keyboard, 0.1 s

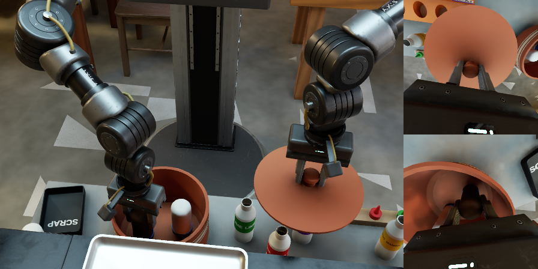R -138 881 556, 0 100 0, -94 0 35, 43. L 210 724 550, 0 100 0, -98 0 22, 33. Base. Camera 963, 0 74 68, 100 0 0

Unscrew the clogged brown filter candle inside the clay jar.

R> f5 x10 L> x33
